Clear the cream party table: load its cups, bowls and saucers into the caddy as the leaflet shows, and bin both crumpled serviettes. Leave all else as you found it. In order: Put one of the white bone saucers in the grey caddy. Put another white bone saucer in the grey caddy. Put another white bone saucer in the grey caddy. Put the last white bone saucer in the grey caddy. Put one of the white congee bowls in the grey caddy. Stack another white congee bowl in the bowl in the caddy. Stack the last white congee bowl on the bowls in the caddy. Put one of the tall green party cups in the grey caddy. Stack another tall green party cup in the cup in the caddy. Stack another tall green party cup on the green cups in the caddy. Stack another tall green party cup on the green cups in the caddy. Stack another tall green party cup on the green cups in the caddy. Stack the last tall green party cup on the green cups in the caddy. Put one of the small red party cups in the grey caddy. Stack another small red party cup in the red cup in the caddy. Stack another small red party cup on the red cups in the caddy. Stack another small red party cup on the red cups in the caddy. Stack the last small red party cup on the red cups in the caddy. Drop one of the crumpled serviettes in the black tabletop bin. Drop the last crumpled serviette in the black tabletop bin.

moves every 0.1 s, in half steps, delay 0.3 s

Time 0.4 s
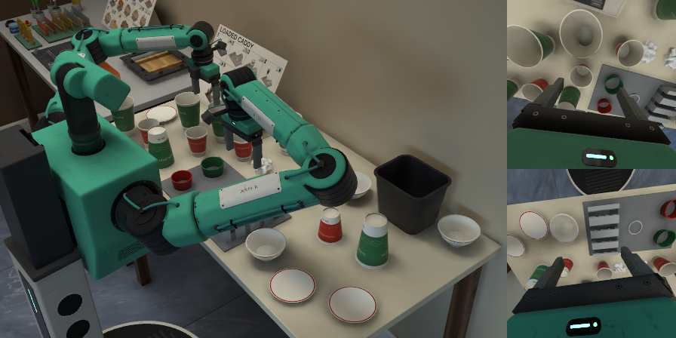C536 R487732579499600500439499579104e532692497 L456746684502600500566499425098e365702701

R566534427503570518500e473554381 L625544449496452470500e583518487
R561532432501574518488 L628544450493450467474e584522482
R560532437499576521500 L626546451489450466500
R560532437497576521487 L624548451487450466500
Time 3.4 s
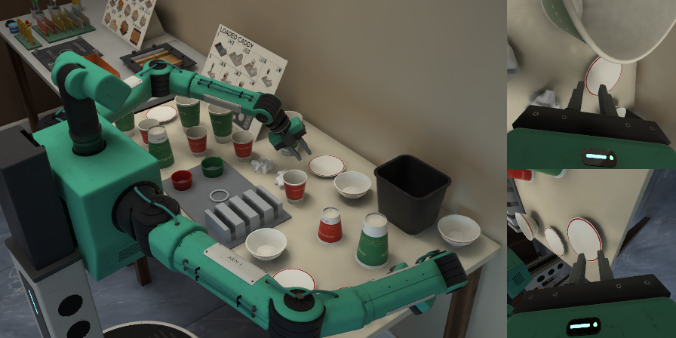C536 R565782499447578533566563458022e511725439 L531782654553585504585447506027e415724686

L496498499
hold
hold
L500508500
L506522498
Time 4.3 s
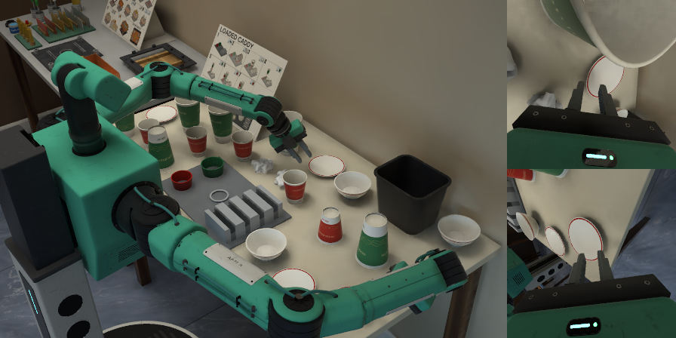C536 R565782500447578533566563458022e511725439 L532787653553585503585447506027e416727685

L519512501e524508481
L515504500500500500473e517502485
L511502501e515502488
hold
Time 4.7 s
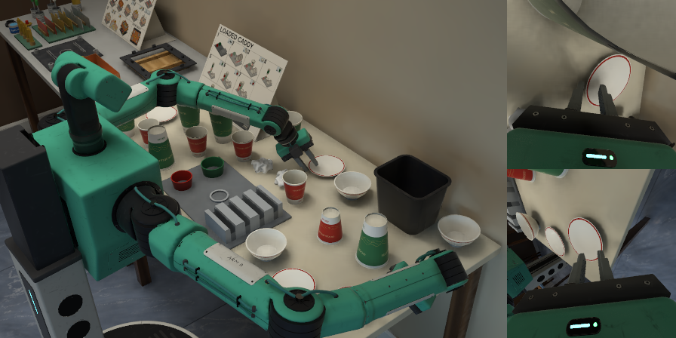C536 R565782500447578533566563458022e511724439 L537793653553585503585447506027e421731681

hold
hold
L496504499501500502500
hold
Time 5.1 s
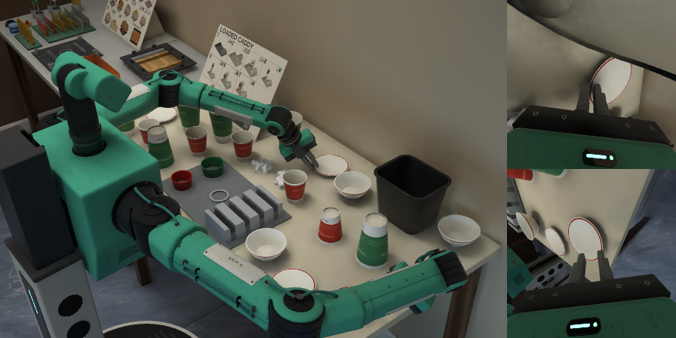C536 R565782500447578533566563458022e511725439 L539793653554584503584446506007e422731680

hold
L496494501
L494484502
L494472500
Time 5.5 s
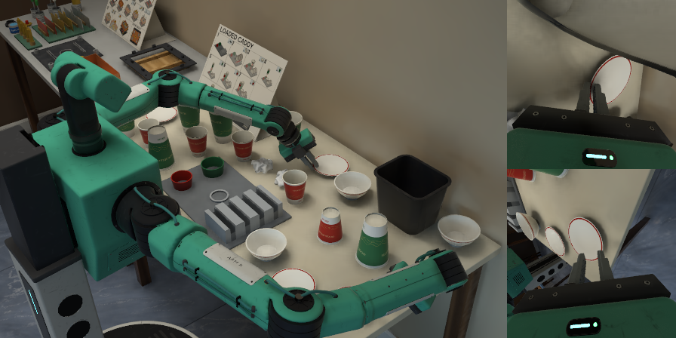C536 R565782500447578533566563458022e511725439 L539793653554584504584446506007e422731680

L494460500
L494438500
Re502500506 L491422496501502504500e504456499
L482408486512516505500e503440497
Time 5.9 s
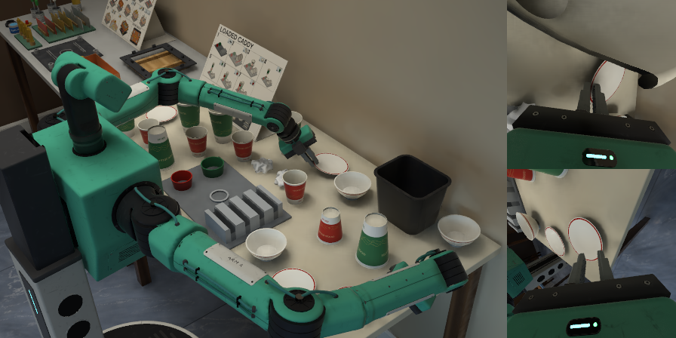C536 R565782500447578533566563458022e511725439 L539787653554584504584446506005e421728681

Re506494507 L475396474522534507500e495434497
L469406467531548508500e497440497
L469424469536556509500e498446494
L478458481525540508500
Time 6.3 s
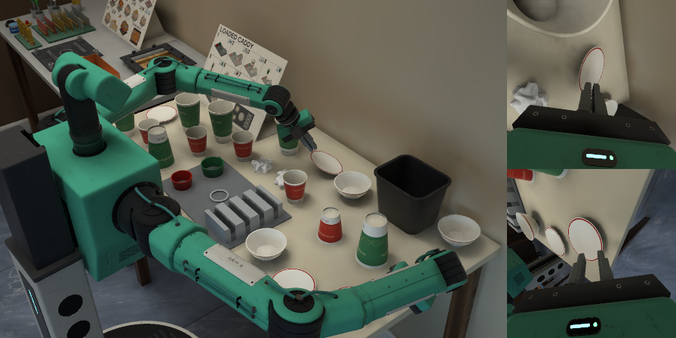C536 R565782500446578533565563458022e511725439 L536769650552585504585449490000e420716682

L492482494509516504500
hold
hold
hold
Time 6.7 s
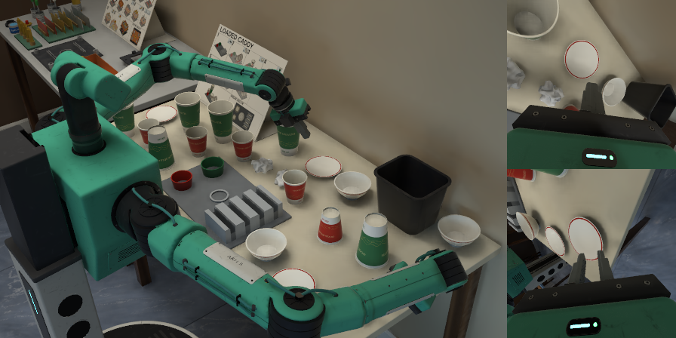C536 R565782499447578533566563458022e511724439 L532759646549587506580457459000e419708681

L495508505
L493524512496496499520
L488550524482488496500
L484570533472478495514
L481580538467476494500e472562526
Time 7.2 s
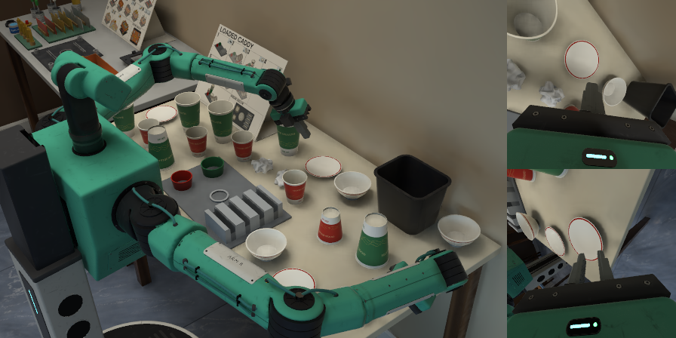C536 R565782499447578533566563458022e511724439 L532760647549587505580457459002e419710682

L484574533470478495500e473558522
L489556520481486497500
L494534508
L496518501
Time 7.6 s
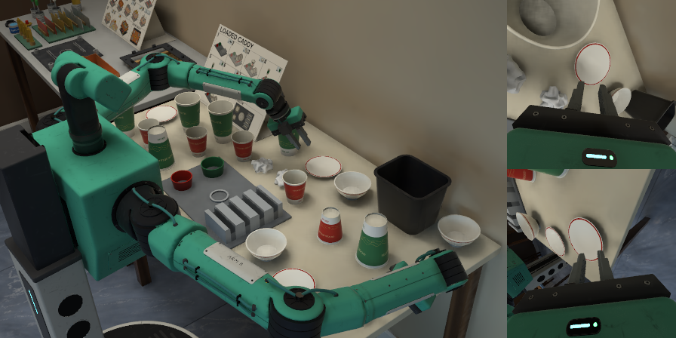C536 R565782500447578533566563458022e511724439 L529775654552585495584448481027e412723688

L498504501500500500500
hold
hold
L500512500
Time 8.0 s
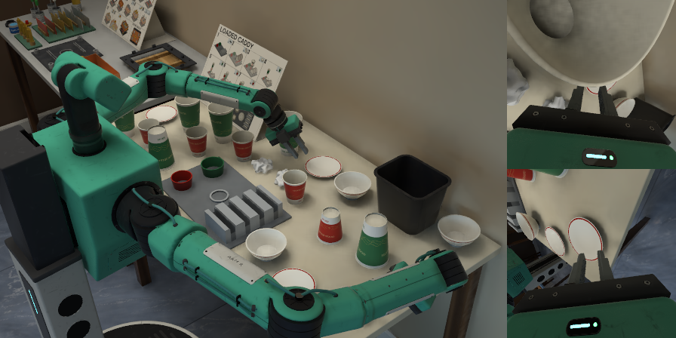C536 R565782499447578533566563458022e511724439 L528782655553585493584447488027e411727688

L506526498
L512540499
L516544498
L520536497
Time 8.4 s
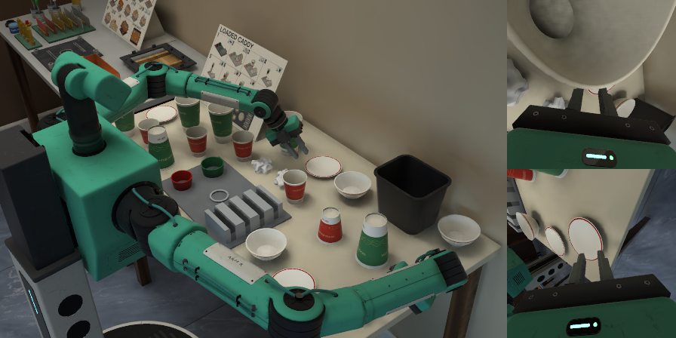C536 R565782500447578533566563458022e511724439 L529784655552585493584447488027e412728688

L520522499e528512480
L518510497
L512502497500500500473
L508502498
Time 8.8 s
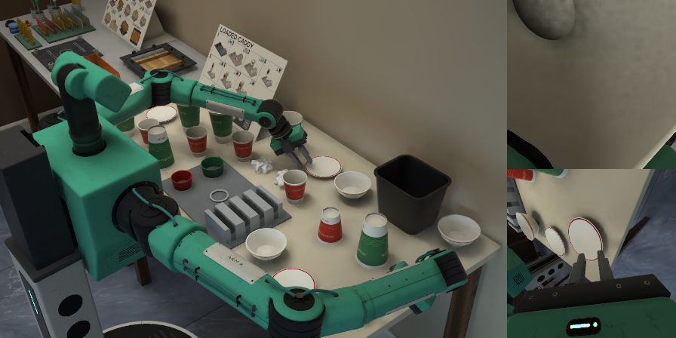C536 R565782500447578533566563458022e511724439 L533793655552585492584447488027e416733685

hold
hold
hold
hold
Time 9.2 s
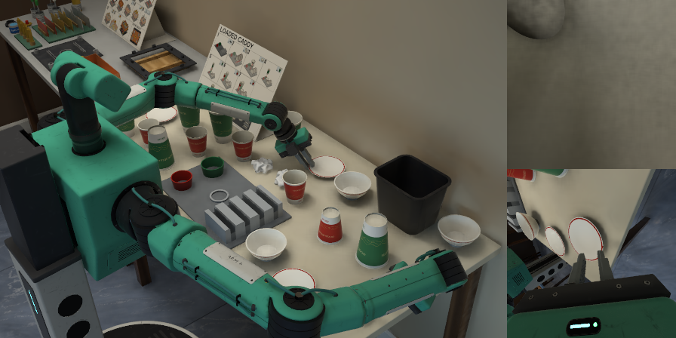C536 R565782500447578533566563458022e511724439 L536793654552585492584447488009e418733683

L494496500
L494486500
L494472500
L494458500
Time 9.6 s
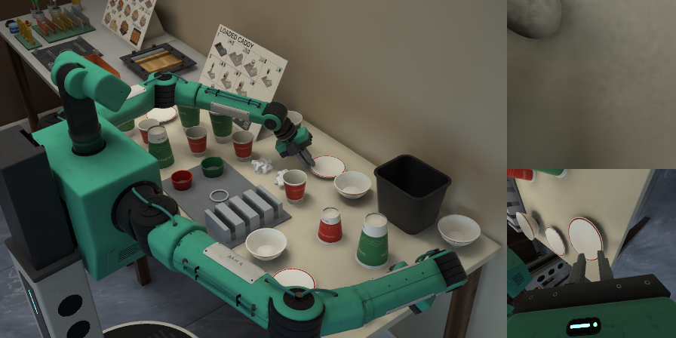C536 R565782500447578533566563458022e511724439 L536793654554584492583446488008e417733683

L494440500
L493424498503502503500e504456499
Re505498505 L482408486511514501500e499442502
L474392472520532499500e495436503
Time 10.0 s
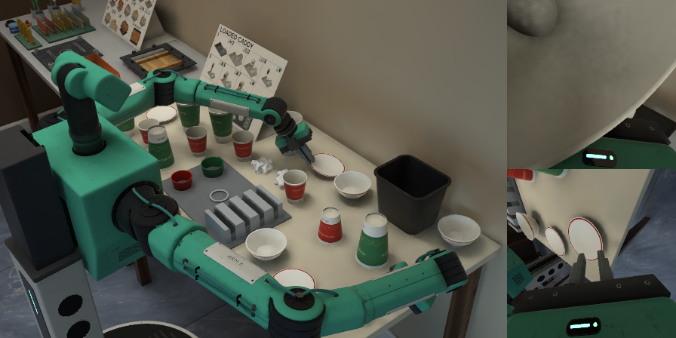C536 R565782500447578533566563458022e511724439 L536786654553584492583446488004e417729684

L467400467531548498500e487446505
L467414467536558497500e488450503
L466424465538564496500e492454500
L466430463538564496500e493456498
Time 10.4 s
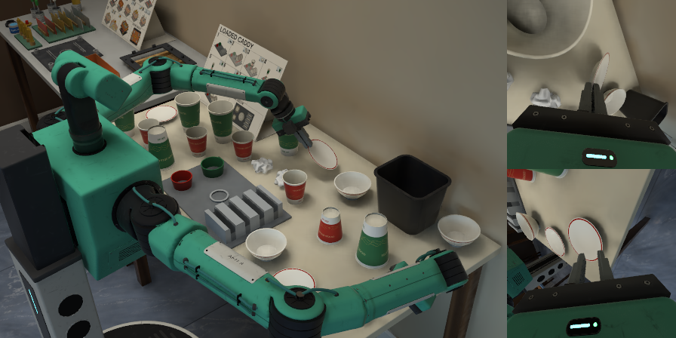C536 R565782500447578533566563458022e511724439 L532766650552585493580448469003e415716686

L463432462538564496500e491458498
L461434461538564496500e491460498
L458440457538566496500e493460496
L454446452538566496500e491466496
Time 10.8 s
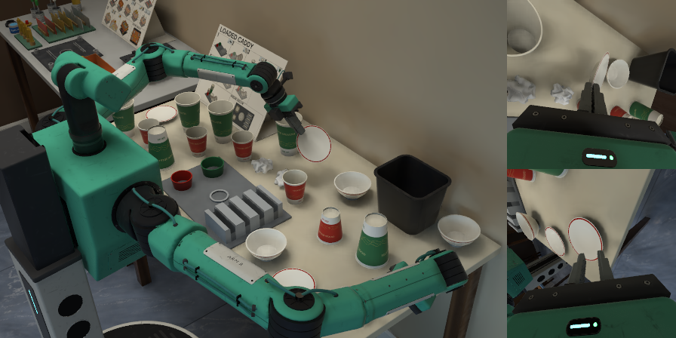C536 R565782500447578533566563458022e511724439 L525751643552585494552463423003e412706686

L451458447538564496500e493472496
L448468443538564496500e493472496
L446484442538564496500
L443500440539564498500
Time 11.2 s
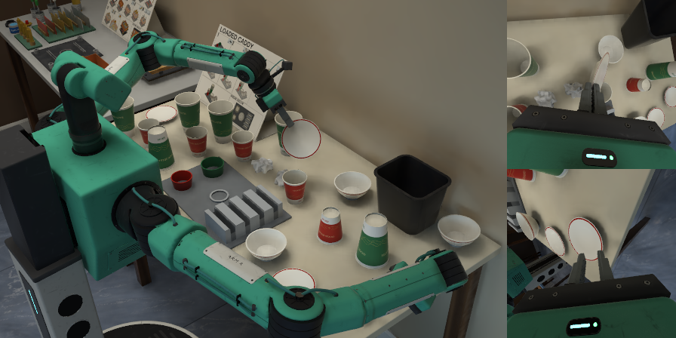C536 R565782500447578533566563458022e511724439 L516739633551586493507488401003e409698686

L443514440539564498500
L445526440536562497500
L448546441528552497500e507502496
L451558449520538499500
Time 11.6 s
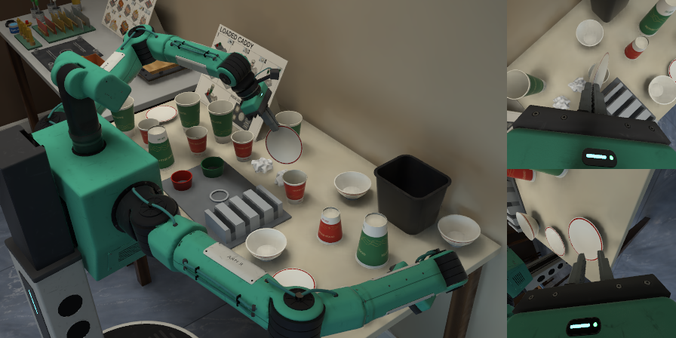C536 R565782500447578533566563458022e511724439 L505737620550586494460518410003e407694685

L467550467513520501500
L484538486504508501500
L495520495
hold
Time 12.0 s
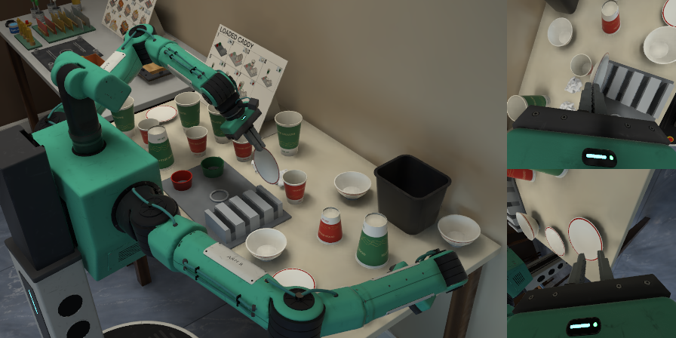C536 R565782500447578533566563458022e511724439 L494748609550586494433535434003e409695685

hold
hold
R495512503 L497514497
R493528506 L498534494498498501500
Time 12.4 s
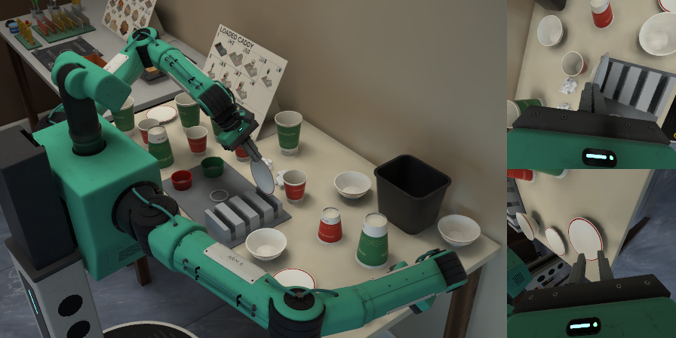C536 R565782500447578533566563458022e511724439 L494752608550587494432535436003e410697685

R490544509 L498550494
R487550512 L499554498
R481538513 L498548499e510522499
R477524514 L496538499
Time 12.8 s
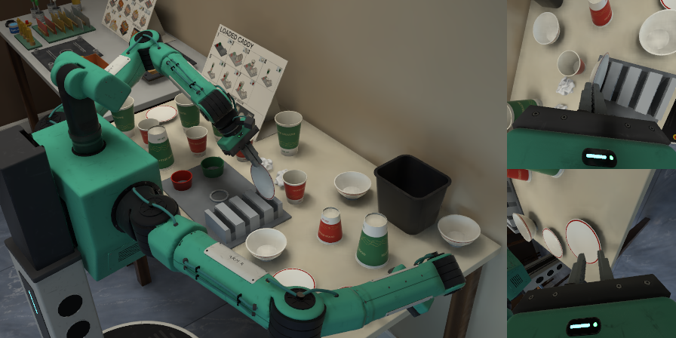C536 R564788501447578533566563458022e511725440 L494758607549587494432534435003e412701685

R480510511 L496524499
R486504508502500499478 L496514499500500500518
R489500507 L496506501
R493500504
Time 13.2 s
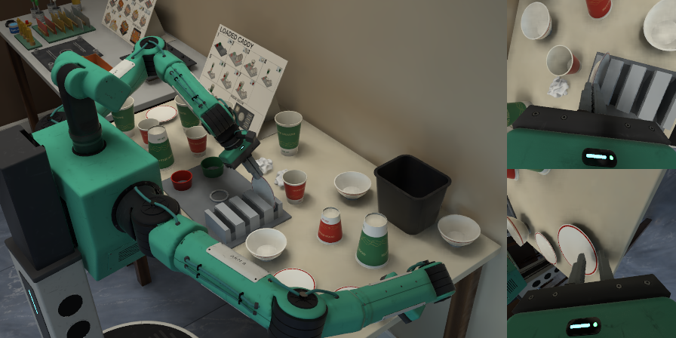C536 R560794503447578533566563458022e511725439 L494767606549587494432534435003e413705685

hold
hold
hold
R498492501497500497500 L496484499
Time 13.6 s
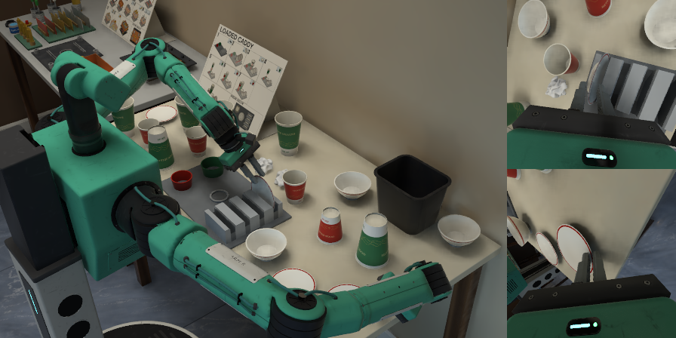C536 R559794504446577534565564459006e511725439 L494768607549587494432534435021e413706685

R498480499 L492466502
R498466499 L486446508
R498454499 L480436520
R497434503 L469448549501502504500
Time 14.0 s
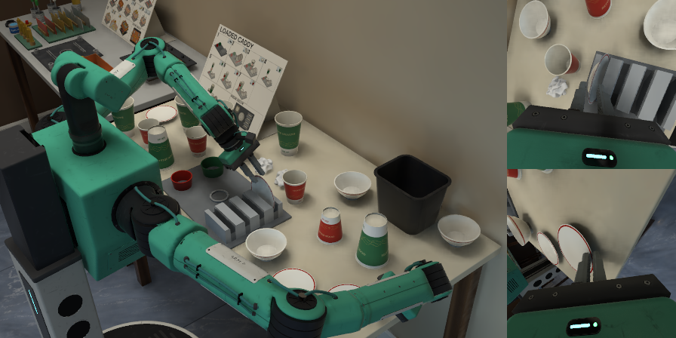C536 R559792504446577534565564459005e511725439 L493765607549587494432534435021e412704685

R492418510498498494500 L456468584503504510500e421488539
R473402532501494489500 L444484610504508515500e404498546
R454394553506488482500 L438494618503510520500e403508542
R441400567508482469500 L434500620505512526500e412510533
